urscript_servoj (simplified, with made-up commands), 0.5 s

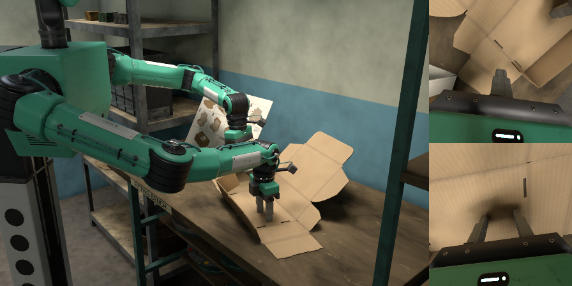R joints 71 10 -89 66 72 -78 29, 672 -5 15, 4 2 -100, 47 -88 0, 51. L joints 71 44 -82 104 74 -80 30, 585 192 105, 9 -9 -99, -48 -87 3, 0. Torso joints 706. Base. Camera 664 -1138 669, -12 93 -35, 99 12 -1
right: servoj([1.2347, 0.1813, -1.5566, 1.1435, 1.2611, -1.3536, 0.5027])
right: rq_move(136)
left: servoj([1.2439, 0.7758, -1.4365, 1.8114, 1.2869, -1.4041, 0.5260])
left: rq_move(255)
set_torso([0.706])
set_base([0.000, 0.000, 0.0000])

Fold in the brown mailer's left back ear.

right: servoj([1.2203, 0.1758, -1.5657, 1.1282, 1.2495, -1.3346, 0.4985])
right: rq_move(135)
left: servoj([1.1795, 0.8487, -1.3662, 1.7246, 1.1914, -1.2744, 1.0077])
left: rq_move(254)
